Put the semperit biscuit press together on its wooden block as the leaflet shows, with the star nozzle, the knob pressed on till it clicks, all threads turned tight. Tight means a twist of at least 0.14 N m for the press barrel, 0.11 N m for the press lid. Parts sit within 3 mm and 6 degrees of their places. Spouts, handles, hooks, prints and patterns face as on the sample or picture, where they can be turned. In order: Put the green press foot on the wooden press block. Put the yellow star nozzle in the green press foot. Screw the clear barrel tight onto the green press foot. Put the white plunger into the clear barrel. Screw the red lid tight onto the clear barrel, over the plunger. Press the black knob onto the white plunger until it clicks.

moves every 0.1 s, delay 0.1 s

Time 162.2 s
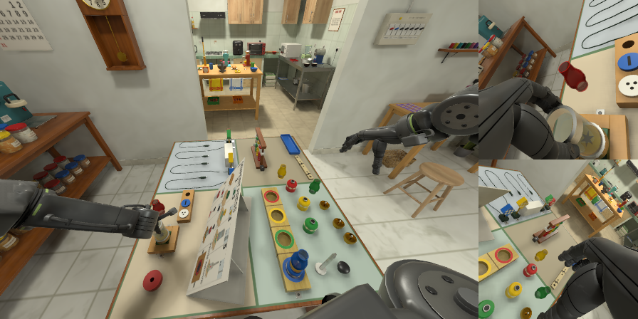C540 R579572331500600500467500594081t513490603i518589604m503590605r489590602l476588586e619542243 L420643324502600502565500424040t513489604i520436605m505436605r491465548l482465543e397541274

L500502498500522500500
L500502498500521499500t501468492m500514496r500499499l500499499
L500502498500521499500
L500502498500522500500
L500502498500522500500
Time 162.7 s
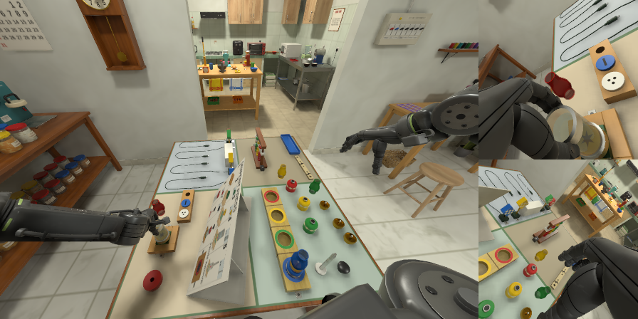C540 R579572331500600500467500594081t513490603i518589604m503590605r489590602l476588586e619542243 L420643324503600501540500409040t513489604i520436605m505436605r491465547l482465542e391542269

L500502498500522500500
L500502498500520500500
L500502498500516500500t498469491i499517496r500499500
L500500499500496500500
Lt495469491i499518496
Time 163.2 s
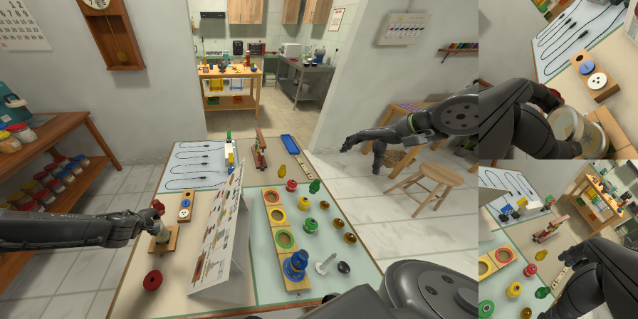C540 R579572331500600500467500594081t513490603i518589604m503590605r489590602l476588586e619542243 L420643324502600501517500401040t517488605i520435605m505437605r492464547l482464542e387544265

hold
hold
hold
L500500499500503500500
L500501498500508500500
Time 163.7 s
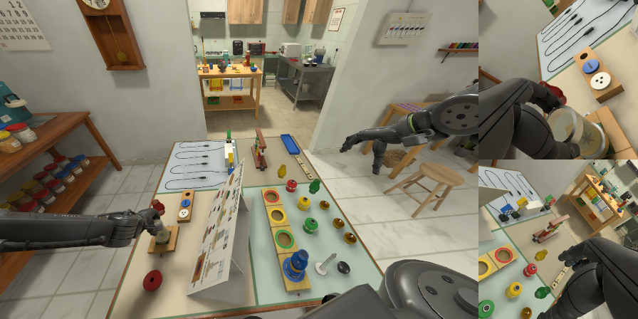C540 R579572331500600500467500594081t513490603i518589604m503590605r489590602l476588586e619542243 L420643324502600501525500403040t513489604i520435605m505436605r492464547l482464542e387544266

L500501498500514499500
L501502498500518499500
L500499499500497500500t496469491
hold
Lt493469491
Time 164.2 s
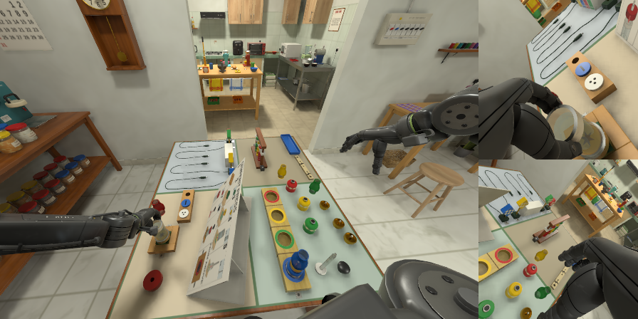C540 R579572331500600500467500594081t513490603i518589604m503590605r489590602l476588586e619542243 L420643324503600501517500402040t515489604i520435605m505437605r492464547l482464542e387544265

hold
hold
Le503498503
Rr500496501
Ri501500500m501500500r500476499l501487505
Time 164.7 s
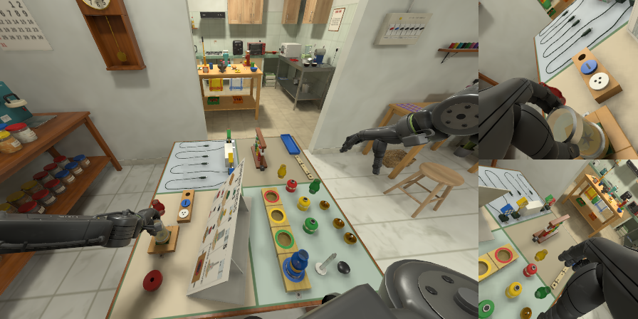C540 R579572331500600500467500594081t513490603i518589604m503590605r489590602l476588586e619542243 L420643324502600501523500403040t513488604i520435605m505436605r492464547l482464542e387544265

Ri502500500r501449481l504461502
Rm502500500r502451459l506447481
Rr503472456l505460461
Rr502493472l503484465
Rr500500490l501499483
